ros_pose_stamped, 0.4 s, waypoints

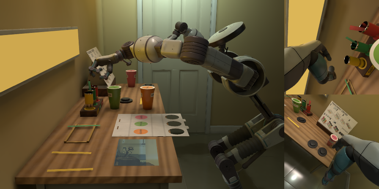R 479 -519 1111, 0 0 -100, 98 17 0, 119, tips 21 -14 152, 30 130 154, 6 130 155. L 952 249 1068, 37 56 -74, -93 25 -27, 12, tips 24 -36 133, 26 -81 135, 9 -54 92. Base. Camera 699 1765 1359, 0 -97 -25, -100 0 -1
right_pose: {position: {x: 0.4787, y: -0.5192, z: 1.1114}, orientation: {x: -0.642, y: -0.766, z: 0.001, w: 0.001}}
right_gripper: {position: 0.1190}
right_thumb: {thumb_x: 0.0213, thumb_y: -0.0136, thumb_z: 0.1519}
right_index: {index_x: 0.0299, index_y: 0.1296, index_z: 0.1536}
right_middle: {middle_x: 0.0058, middle_y: 0.1303, middle_z: 0.1545}
left_pose: {position: {x: 0.9523, y: 0.2491, z: 1.0679}, orientation: {x: -0.602, y: 0.712, z: 0.103, w: 0.346}}
left_gripper: {position: 0.0116}
left_thumb: {thumb_x: 0.0239, thumb_y: -0.0355, thumb_z: 0.1332}
left_index: {index_x: 0.0259, index_y: -0.0809, index_z: 0.1350}
left_middle: {middle_x: 0.0089, middle_y: -0.0540, middle_z: 0.0924}
base: {forward: 0.0000, left: 0.0000, turn_left: 0.000}

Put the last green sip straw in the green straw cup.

right_pose: {position: {x: 0.4787, y: -0.5192, z: 1.1112}, orientation: {x: -0.642, y: -0.766, z: 0.001, w: 0.002}}
right_thumb: {thumb_x: 0.0212, thumb_y: -0.0135, thumb_z: 0.1519}
right_index: {index_x: 0.0300, index_y: 0.1295, index_z: 0.1536}
right_middle: {middle_x: 0.0057, middle_y: 0.1302, middle_z: 0.1545}
left_pose: {position: {x: 0.9423, y: 0.3001, z: 1.0348}, orientation: {x: -0.763, y: 0.577, z: 0.114, w: 0.269}}
left_gripper: {position: 0.0114}
left_thumb: {thumb_x: 0.0239, thumb_y: -0.0354, thumb_z: 0.1332}
left_index: {index_x: 0.0254, index_y: -0.0811, index_z: 0.1349}
left_middle: {middle_x: 0.0089, middle_y: -0.0540, middle_z: 0.0922}
base: {forward: 0.0000, left: 0.0001, turn_left: 0.000}
